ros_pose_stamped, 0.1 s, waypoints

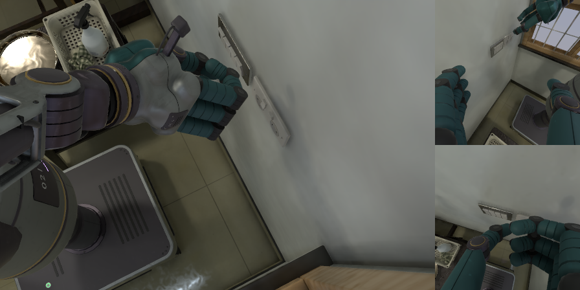R 611 -66 1266, 67 20 -71, 29 -96 0, 0, tips 0 0 232, 37 18 173, 0 18 174, -37 18 173. L 455 327 1298, 40 -78 -49, -86 -50 10, 202, tips 0 120 232, 37 -117 234, 0 -117 234, -37 -117 234. Camera 492 -380 1945, 10 26 -96, 90 -44 -3
right_pose: {position: {x: 0.6113, y: -0.0659, z: 1.2660}, orientation: {x: -0.916, y: -0.134, z: -0.375, w: 0.054}}
right_gripper: {position: 0.0000}
right_thumb: {thumb_x: 0.0000, thumb_y: -0.0003, thumb_z: 0.2320}
right_index: {index_x: 0.0368, index_y: 0.0176, index_z: 0.1733}
right_middle: {middle_x: 0.0000, middle_y: 0.0183, middle_z: 0.1735}
right_ring: {ring_x: -0.0368, ring_y: 0.0176, ring_z: 0.1733}
left_pose: {position: {x: 0.4547, y: 0.3270, z: 1.2978}, orientation: {x: 0.760, y: -0.407, z: 0.416, w: 0.289}}
left_gripper: {position: 0.2017}
left_thumb: {thumb_x: 0.0000, thumb_y: 0.1196, thumb_z: 0.2318}
left_index: {index_x: 0.0368, index_y: -0.1169, index_z: 0.2345}
left_middle: {middle_x: 0.0000, middle_y: -0.1169, middle_z: 0.2345}
left_ring: {ring_x: -0.0368, ring_y: -0.1169, ring_z: 0.2345}

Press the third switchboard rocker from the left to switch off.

right_pose: {position: {x: 0.6140, y: -0.0314, z: 1.2297}, orientation: {x: -0.912, y: -0.112, z: -0.392, w: 0.047}}
right_thumb: {thumb_x: 0.0000, thumb_y: -0.0002, thumb_z: 0.2321}
right_index: {index_x: 0.0369, index_y: 0.0179, index_z: 0.1738}
right_middle: {middle_x: 0.0000, middle_y: 0.0192, middle_z: 0.1737}
right_ring: {ring_x: -0.0369, ring_y: 0.0179, ring_z: 0.1738}
left_pose: {position: {x: 0.4553, y: 0.3276, z: 1.2975}, orientation: {x: 0.759, y: -0.408, z: 0.416, w: 0.290}}
